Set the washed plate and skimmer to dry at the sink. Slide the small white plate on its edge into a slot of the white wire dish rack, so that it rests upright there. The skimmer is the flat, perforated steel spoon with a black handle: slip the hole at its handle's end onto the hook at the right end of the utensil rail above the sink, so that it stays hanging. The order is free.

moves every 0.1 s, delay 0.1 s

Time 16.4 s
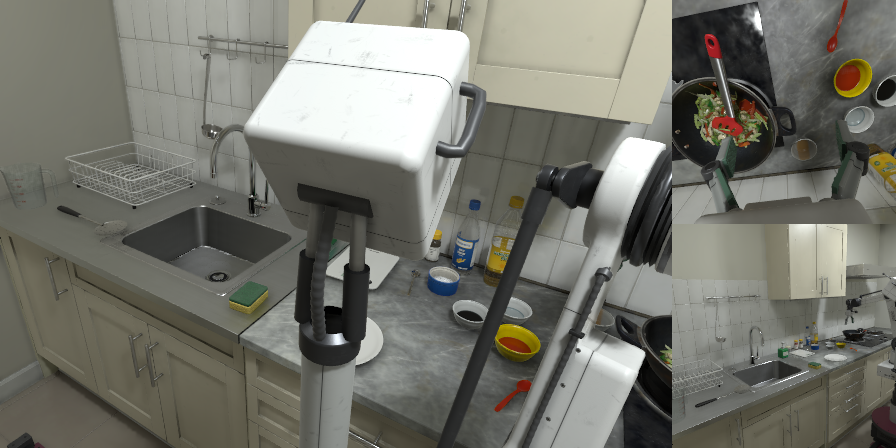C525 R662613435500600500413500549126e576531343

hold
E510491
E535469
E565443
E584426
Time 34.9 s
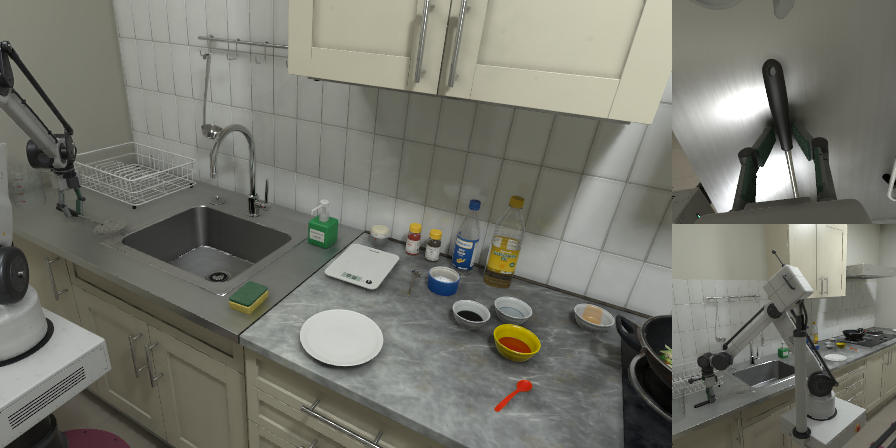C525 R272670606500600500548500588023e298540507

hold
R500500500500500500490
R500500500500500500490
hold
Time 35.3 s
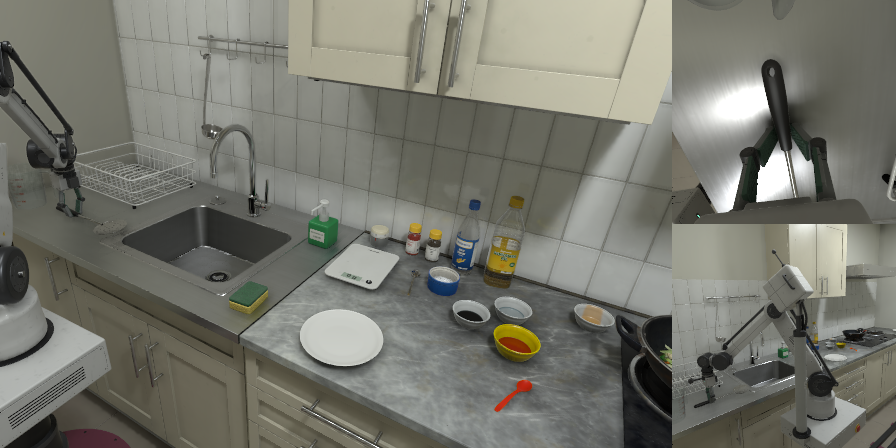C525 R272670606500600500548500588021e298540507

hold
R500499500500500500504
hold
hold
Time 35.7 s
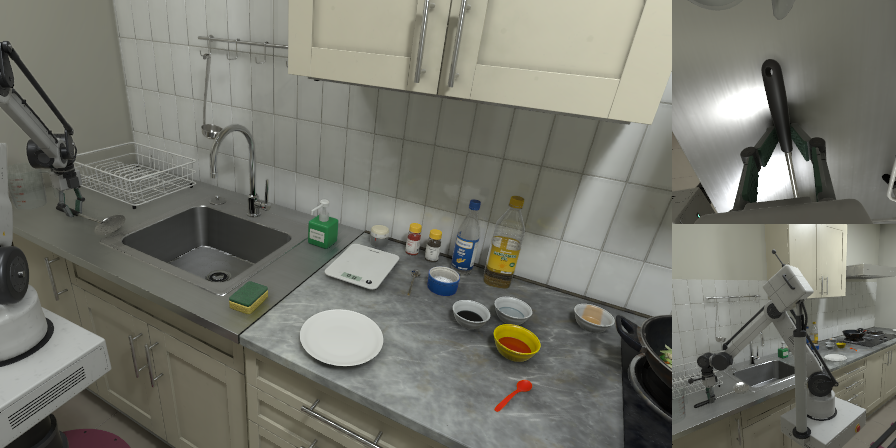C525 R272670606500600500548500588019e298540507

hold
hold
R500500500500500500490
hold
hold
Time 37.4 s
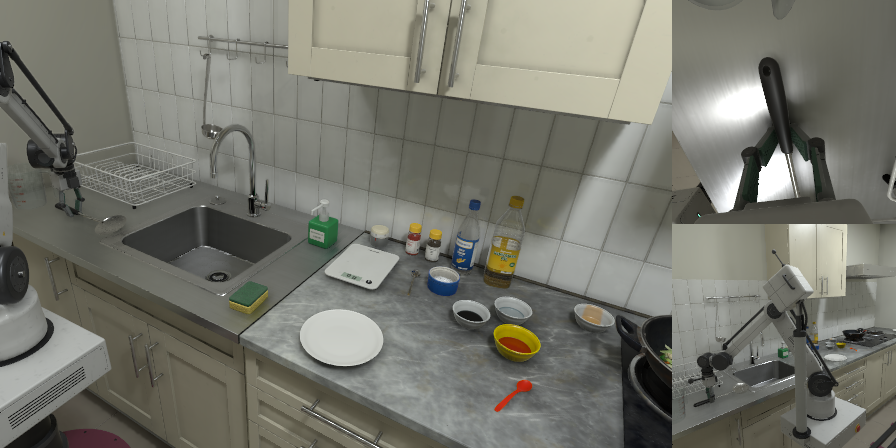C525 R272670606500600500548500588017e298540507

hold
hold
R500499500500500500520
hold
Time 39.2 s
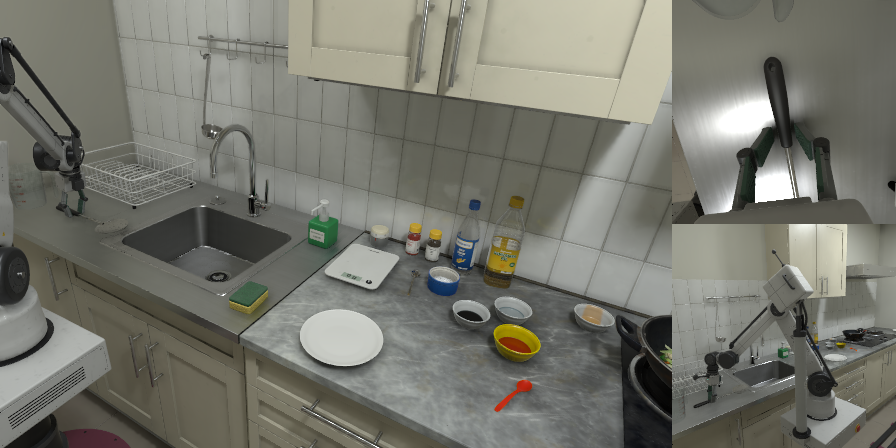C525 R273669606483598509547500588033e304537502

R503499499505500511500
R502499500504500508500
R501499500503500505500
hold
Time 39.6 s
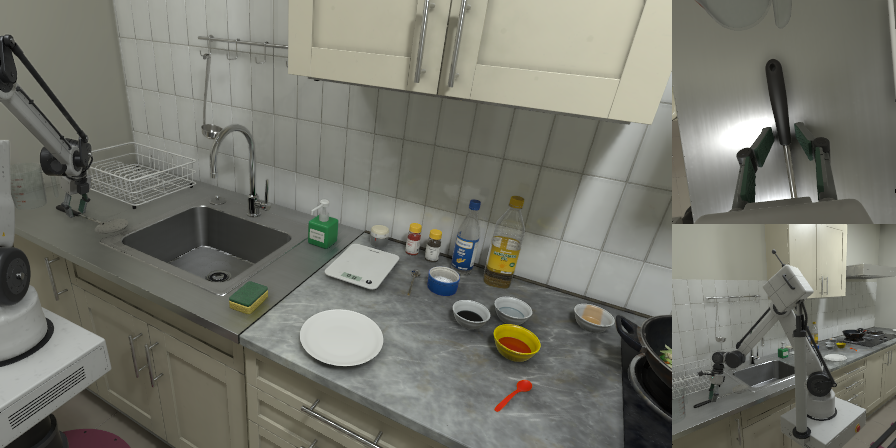C525 R274669606471595515546500589033e306536500

hold
R500500500500500500482
hold
hold
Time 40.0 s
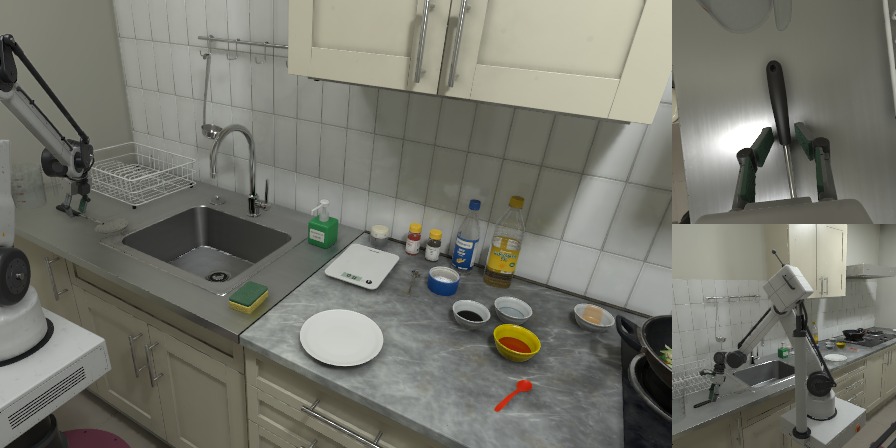C525 R274668606470594516546499589023e306536500

hold
hold
hold
R500497500500500500493
R500493500500500500504
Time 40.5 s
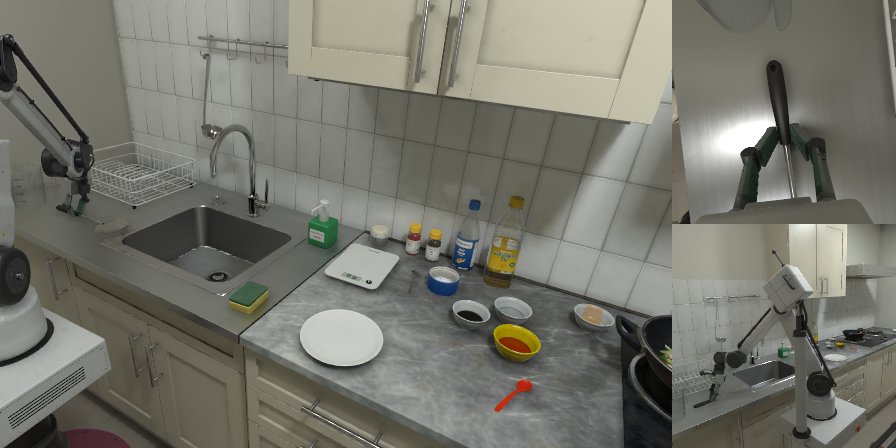C525 R274668606470594516546499589020e306536500

R500490500
R500490500
R500490500
R500490500
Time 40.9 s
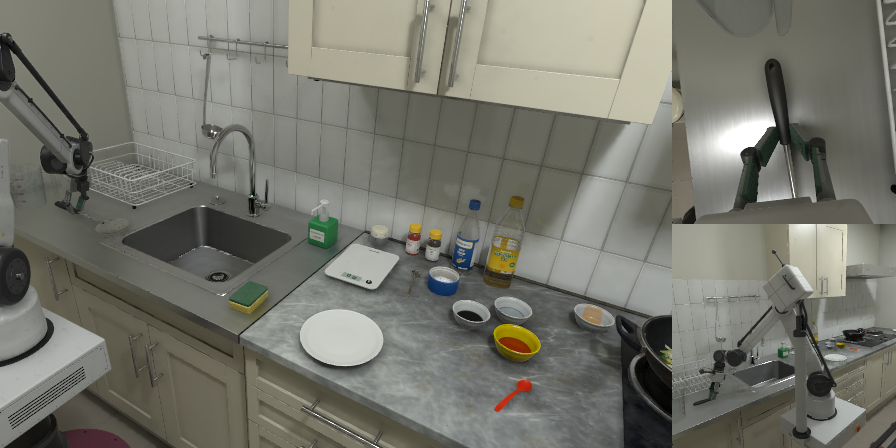C525 R274665606470594516546499589019e307535498

hold
hold
hold
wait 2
R500500500500500500490
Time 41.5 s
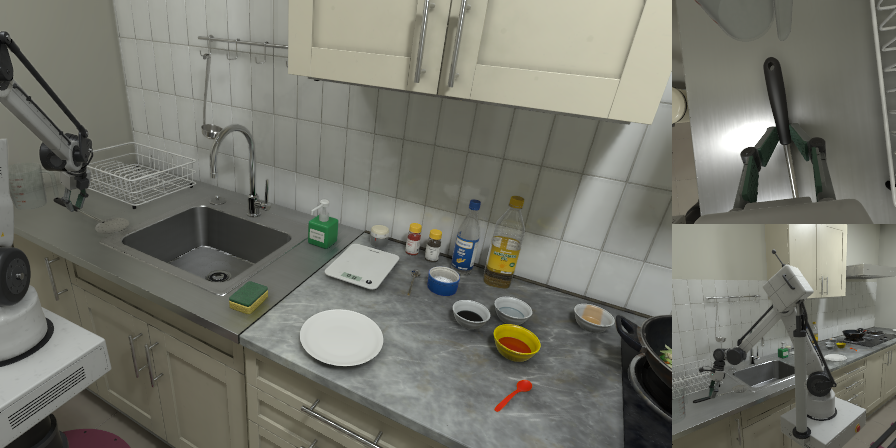C525 R274663606470594516546499589019e307534497

hold
R500497500
R500493500
R501489500
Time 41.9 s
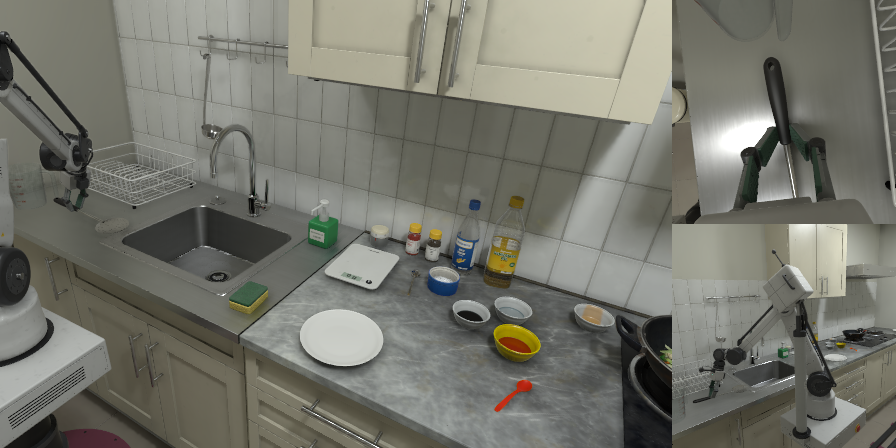C525 R274663606470594516546499589019e307534496

R501487500
R500489500
R500493500
hold
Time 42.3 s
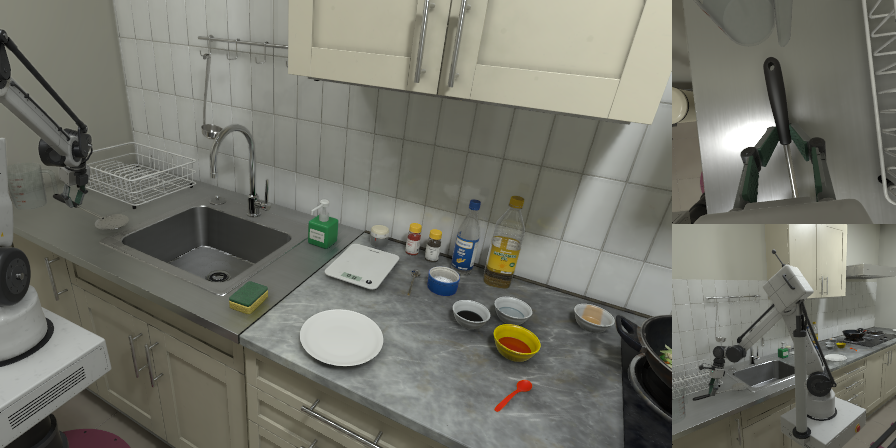C525 R274659606470594516546499589019e307533494

hold
R500499500
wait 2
R500498500
R500494500e500494500
R500486500e500486500
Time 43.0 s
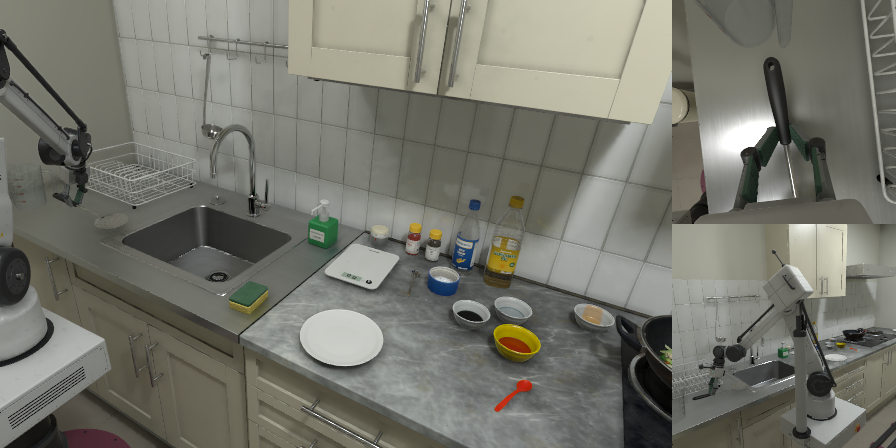C525 R274659606470594516546499589019e307533494

R500478499e500478500
R500471499e500473498
R500468500e501472497
R500469500e500472498
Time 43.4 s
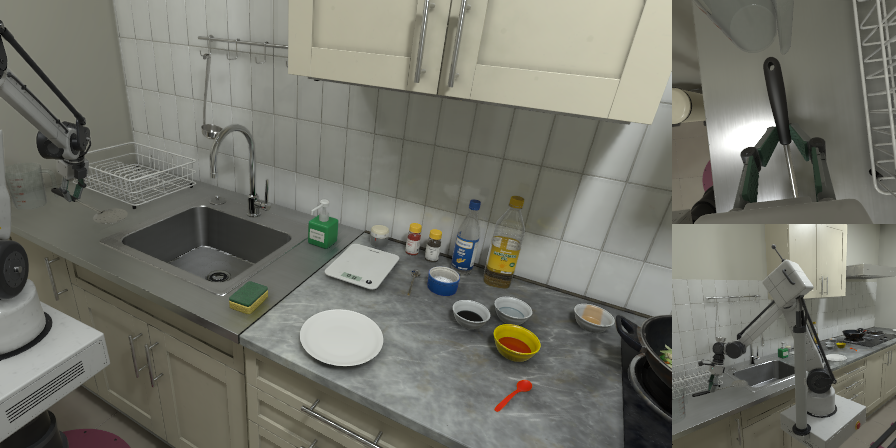C525 R274650606470594516546499589019e307525493

R500471500e500473500
R500473500e500473500
R500473500e500473501
R500473500e500473501
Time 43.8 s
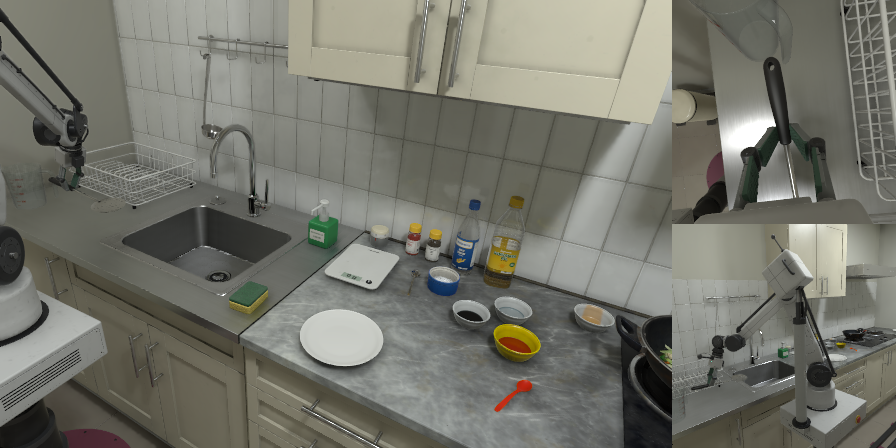C525 R274642606470594516546499589019e307516493

R500474500e500473501
R500472500e500473500
R500474500e500473501
R500473500e500473501
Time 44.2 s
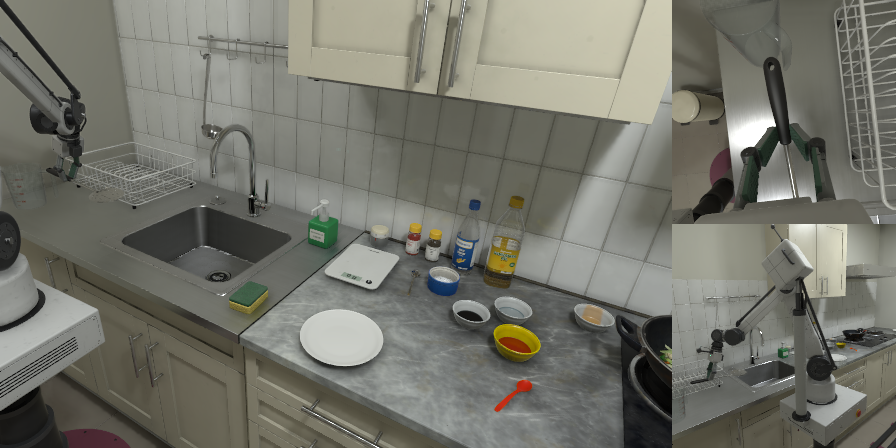C525 R274633606470594516546499589019e307507493

R500474500e500473501
R500477500e500474504
R500484500e500480504
hold
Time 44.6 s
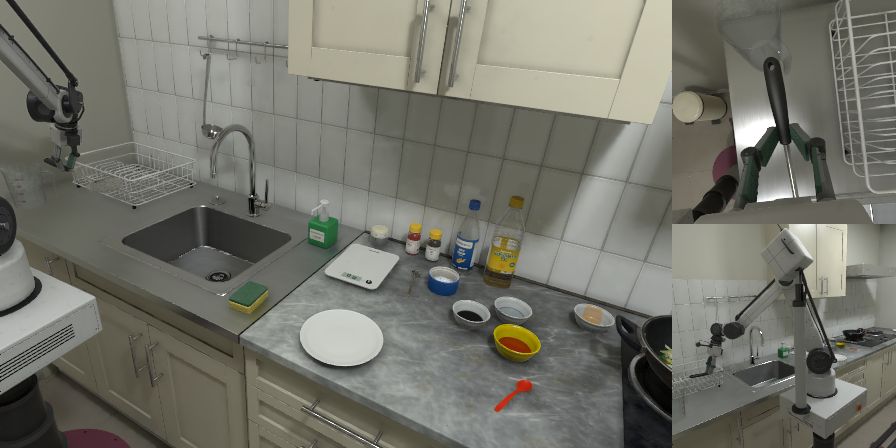C525 R274624606470594516546499589019e307498493

hold
hold
hold
R504493498501501502500
R507487496502501505500
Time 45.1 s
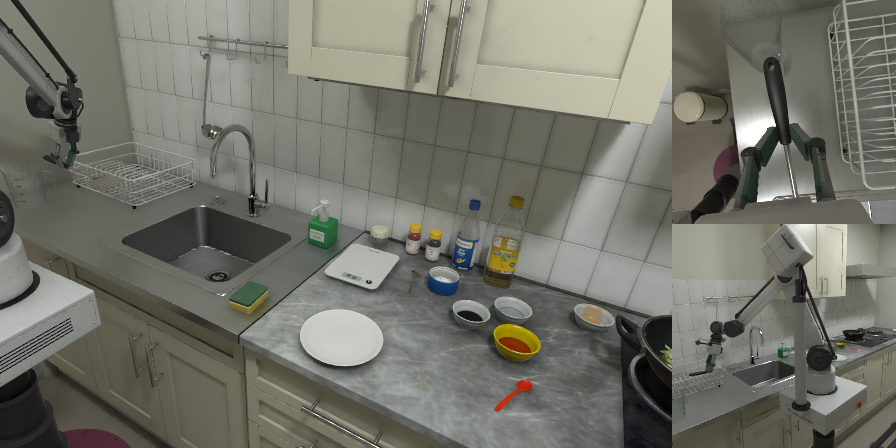C525 R274623606470594516546499589019e307497493

R513478493504502509500
R517472491505503511500
R526465489506506512500
R536459487507510512500
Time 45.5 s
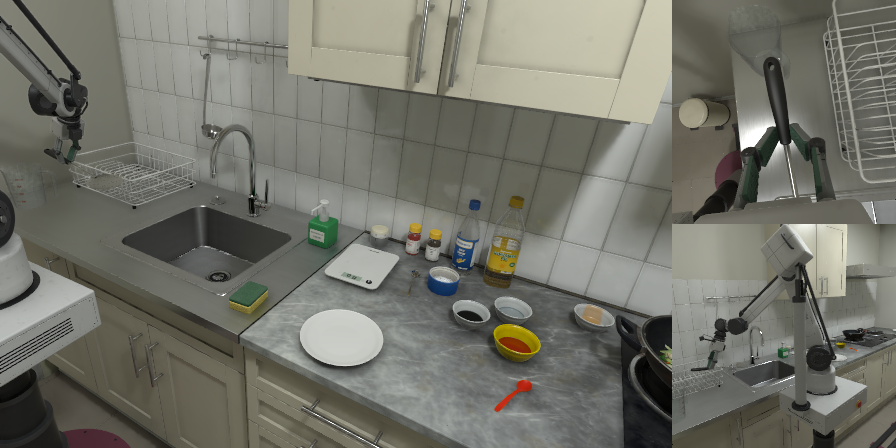C525 R278616604462590521549500587019e311494484

R546457487506514509500
R554457487505516506500
R558459487503518503500
R560460487503519502500
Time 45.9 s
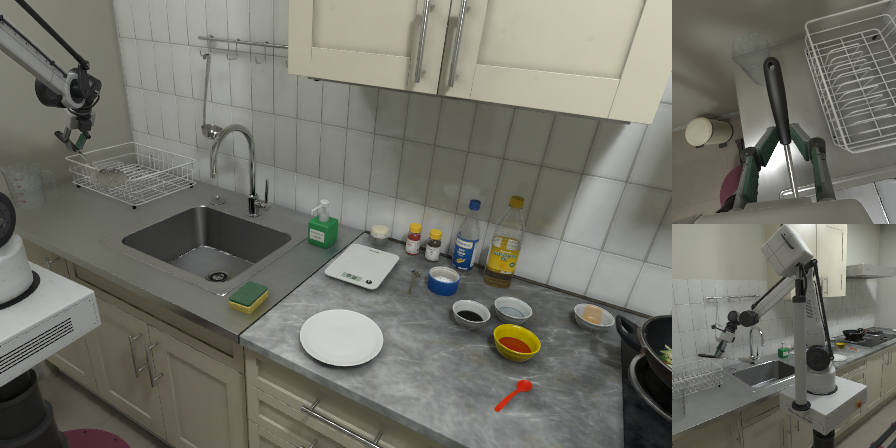C525 R296601599457584535563500577019e314491467

R560460486502519501500
R560460487502519501500
R561461488502519501500
R562461490502520501500
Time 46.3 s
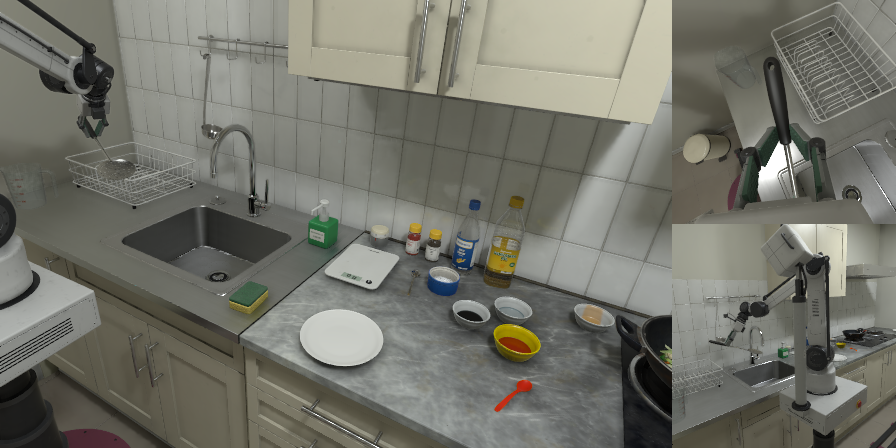C525 R316587594464582545578500562019e312490452

R563462491503520501500
R563463493502520501500
R564464495502519501500
R565464497502519501500
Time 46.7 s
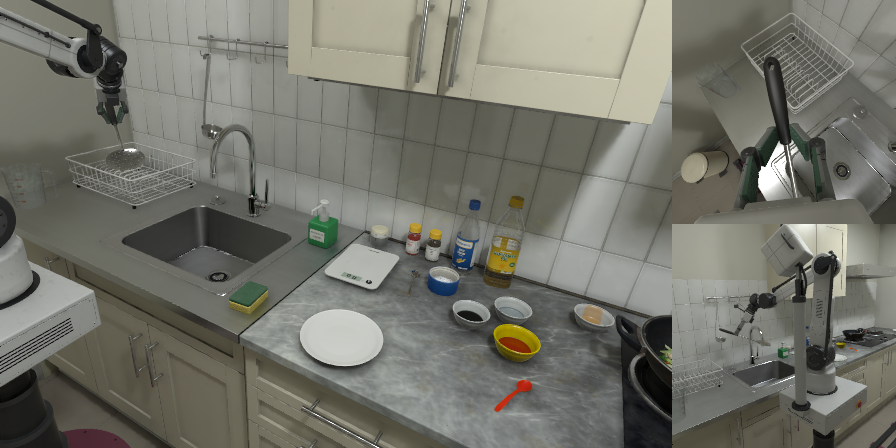C525 R334577591473580553589500546019e309490444

R566465500502519500500
R566466501502520500500
R567468503502520500500
R568469505502519499500
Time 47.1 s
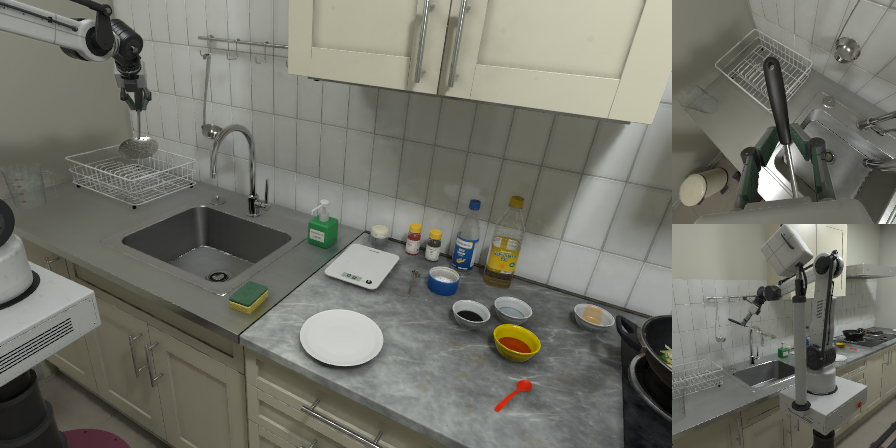C525 R358564591486579560597500523019e307490443

R569470507502519499500
R569470509502519499500
R568471510502519499500
R569471511502519499500
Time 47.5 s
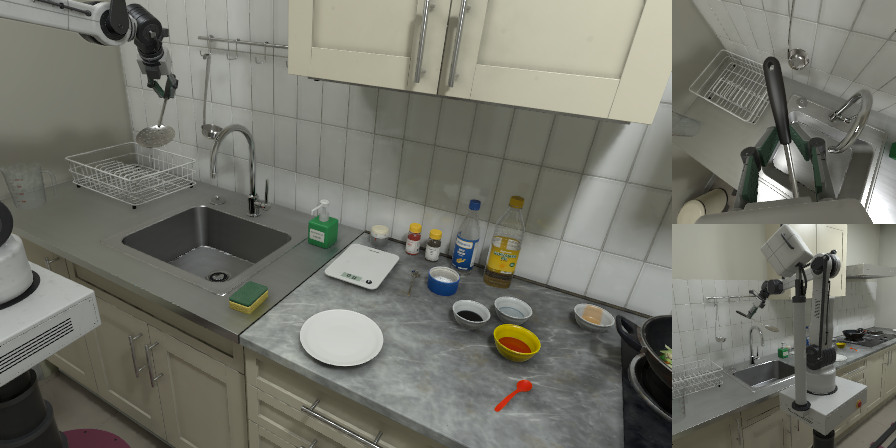C525 R378555592497577563600500504019e309490449

R568472511502519499500
R569471511501519499500
R569471511501519499500
R568472510501518499500
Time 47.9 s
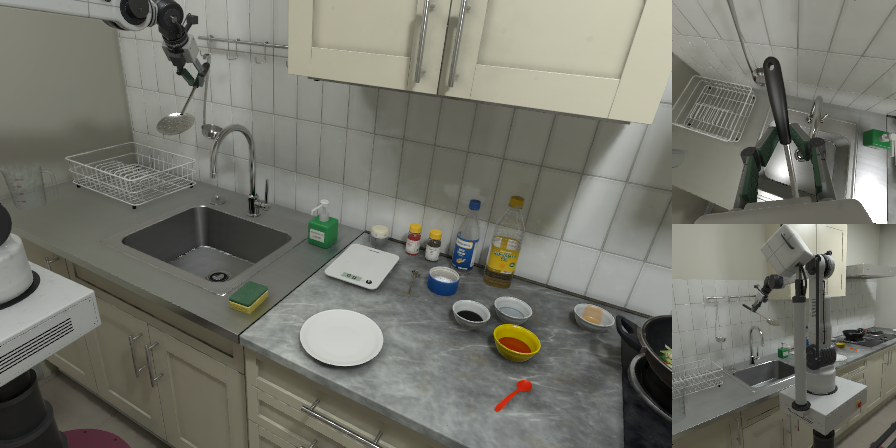C525 R400545595511576564599500483019e315490456

R565474510502518499500
R560475510502517499500
R553478509502515499500
R544482508501512499500
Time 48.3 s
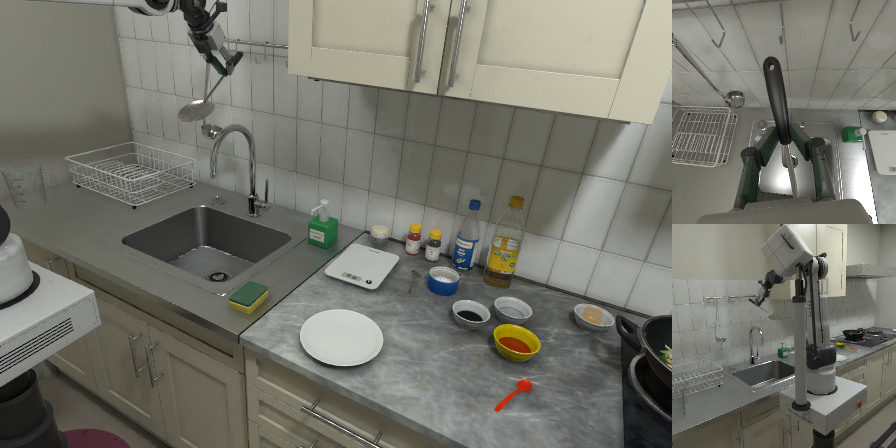C525 R424536598525575561593500462019e323491465

R534486506501509500500
R525490504501507500500
R515494502
R507497501
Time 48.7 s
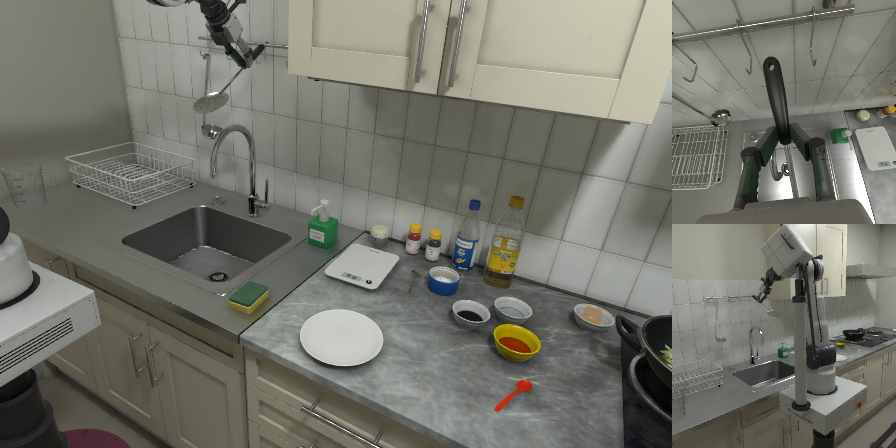C525 R433532599530575559589500454019e327492469

hold
hold
hold
R502499500498500501500
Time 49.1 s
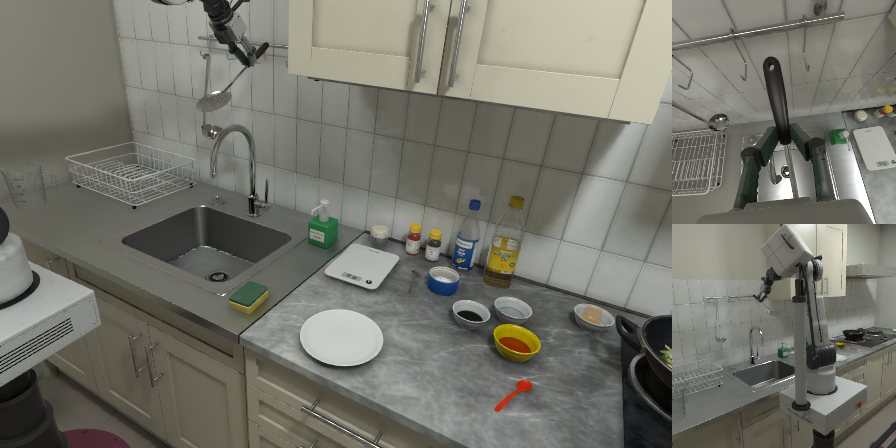C525 R434532600531574559589500454019e327492469

R504498501495501502500
R508497502492501504500
R510496503490501505500
R513495502489501506500
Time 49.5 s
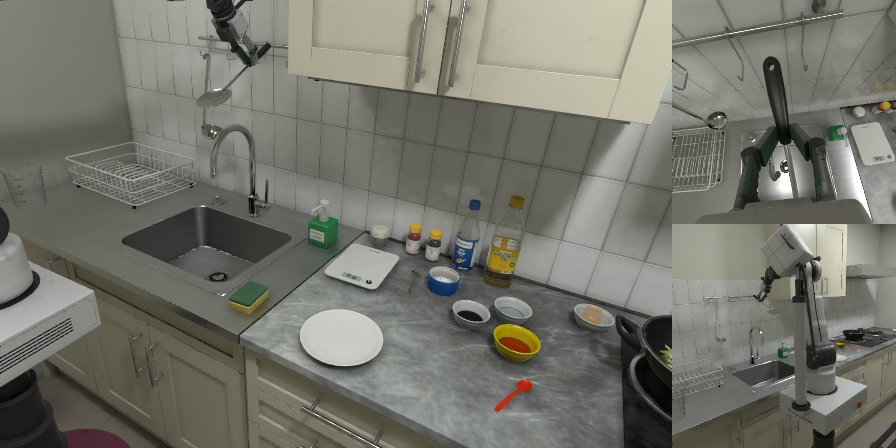C525 R436531600529579554588500453019e331493473

R515494502487502507500
R516493502486502507500
R515494503486502507500
R513494502488502506500
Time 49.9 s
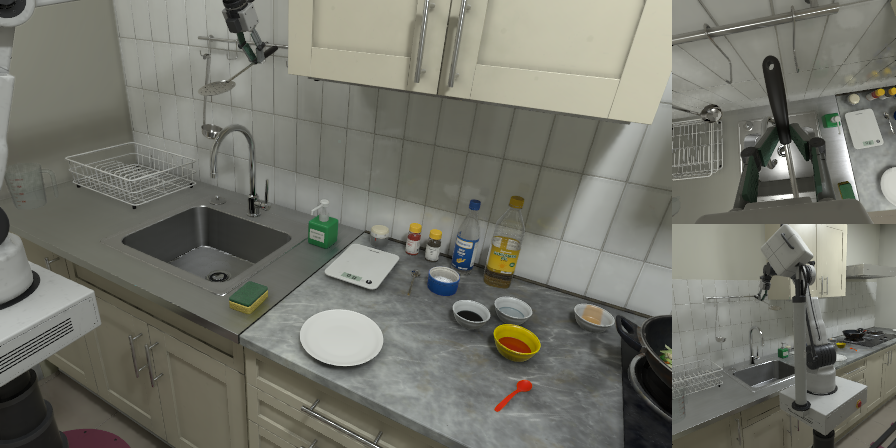C525 R441529601523589540587500451019e341498484

R511495502490501505500
R509496501492501504489
R506498501495501503500
hold
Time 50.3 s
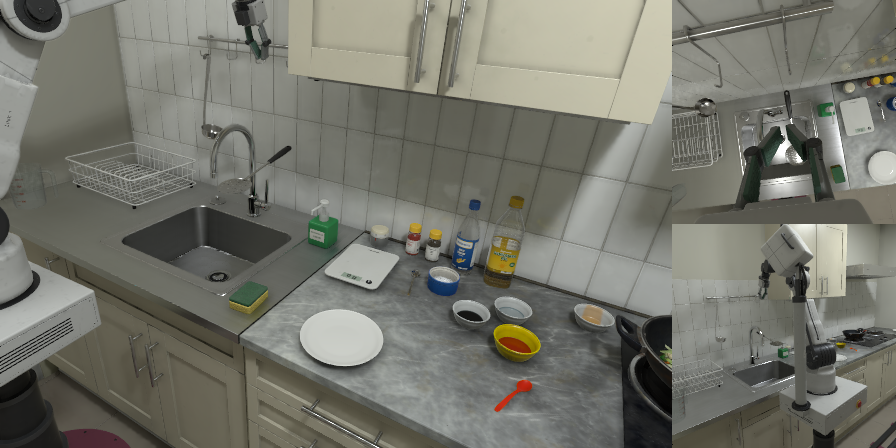C525 R444527601518593531586500450000e349503492

R501500500499500501500
hold
hold
hold
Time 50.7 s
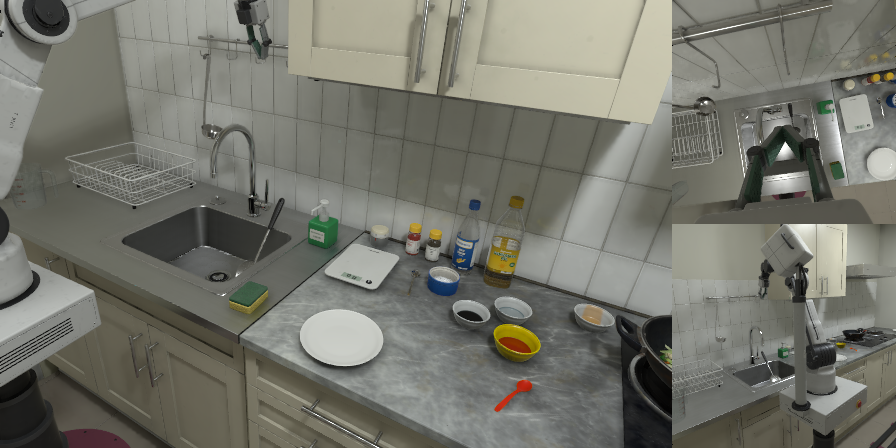C525 R445527601517594530587500450000e350504493

hold
hold
hold
hold
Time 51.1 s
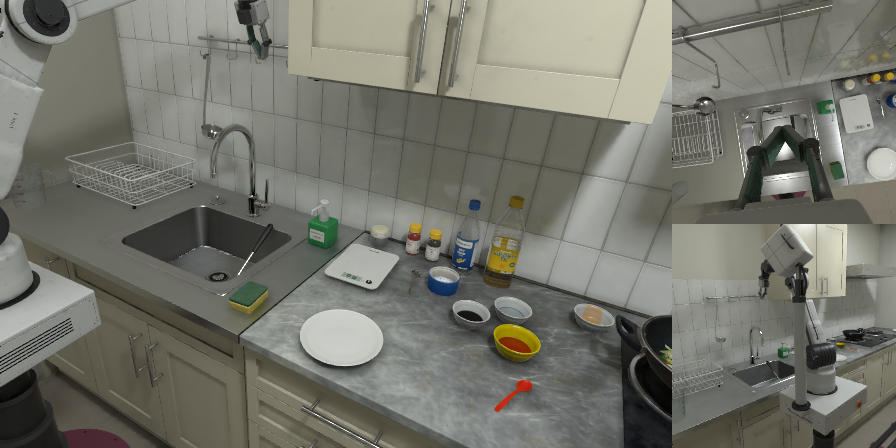C525 R444527601517594530587500450000e350504493

hold
hold
hold
hold
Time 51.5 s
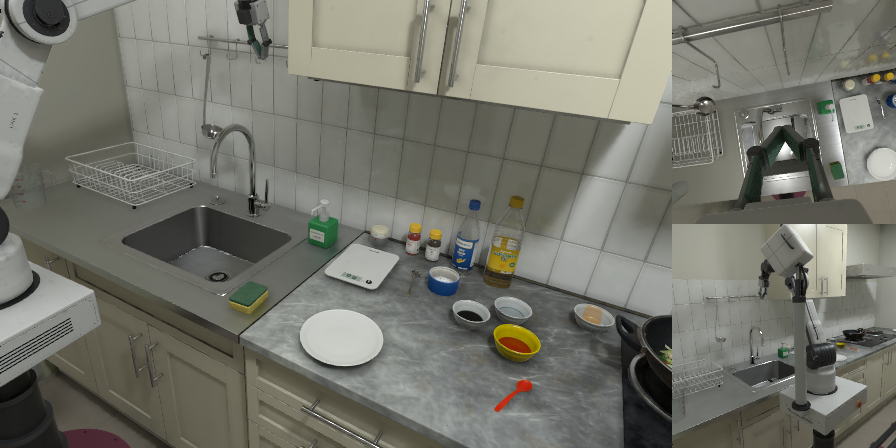C525 R444527601517594530587500450000e350504493

R497504491499500501510
R493508481498500501513
R488514466496500502500
R483520454494500503518
R480530444492501504500
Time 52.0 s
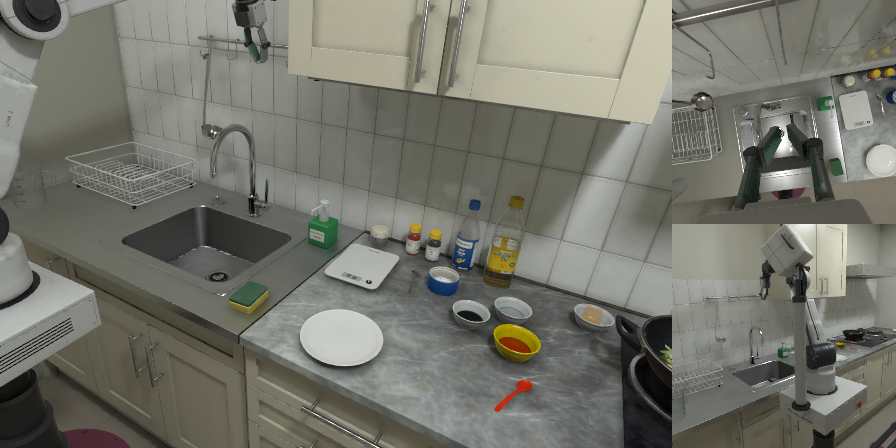C525 R442530594516595528587500450015e345499486

R478539438492501505509
R479552443491501505500
R481563453492500505500
R485574467492500505500
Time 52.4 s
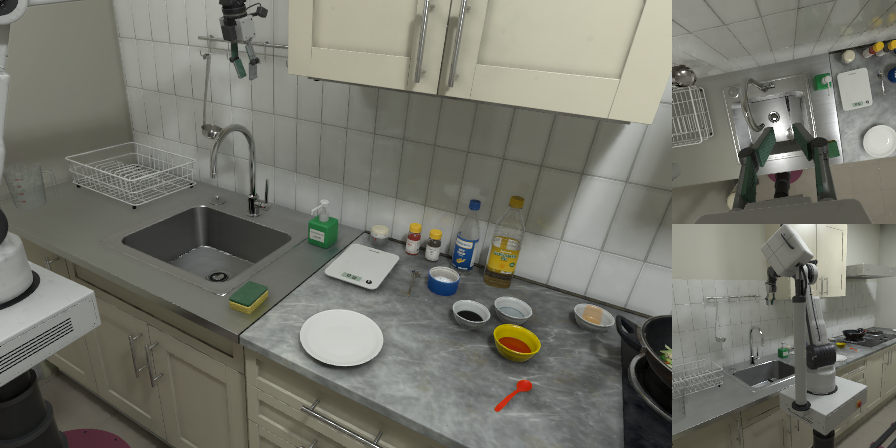C525 R434547574511598519586500449028e335494474

R488579477493500504503
R490582483493500504500
R491583487493500504500
R491583487493500504500
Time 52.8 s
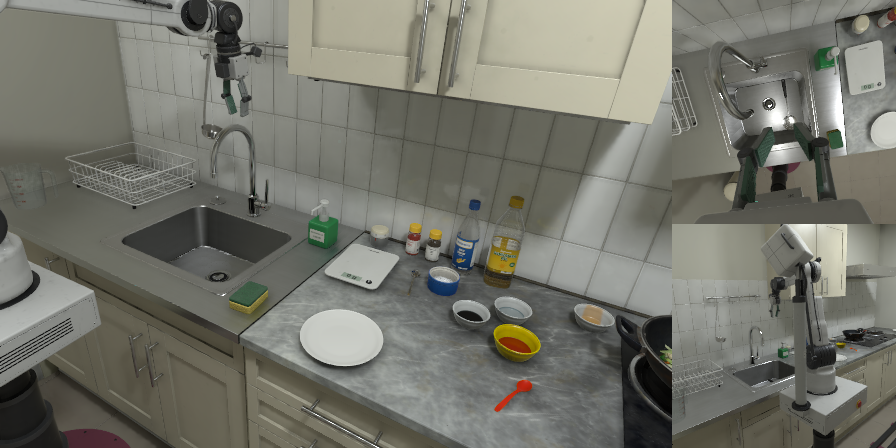C525 R430574567507599512586500449031e334494473

R491583487494500503500
R491583488494500503500
R492583488495500503503
R493583490495500503500
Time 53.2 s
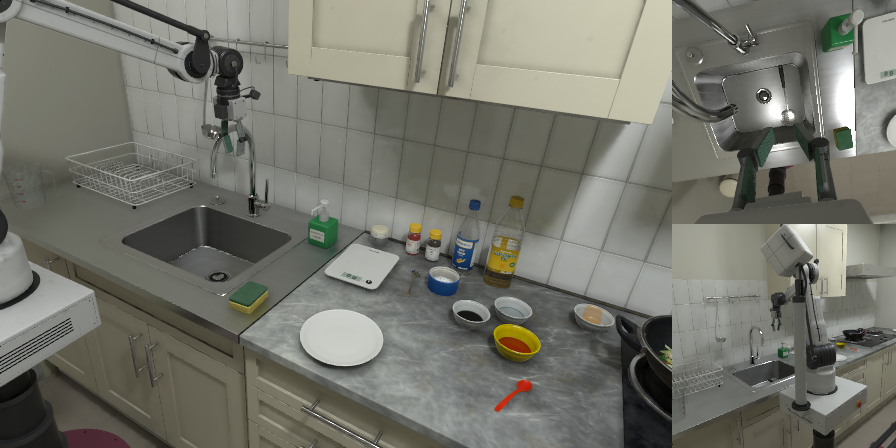C525 R428598563504600506586500449031e339496478

R494582491496501503500
R495581492496501502500
R496580494
R498580496498500501500
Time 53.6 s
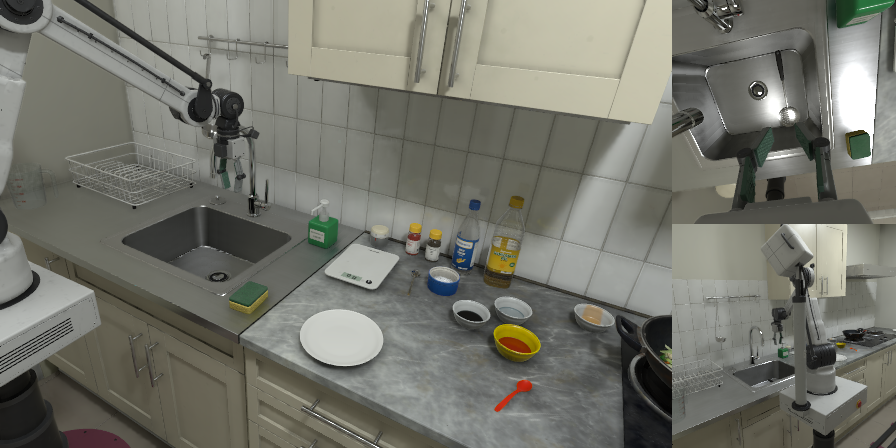C525 R426629560501600501586500448034e349501487

R498580498
R499580499
R500580500
R500579500
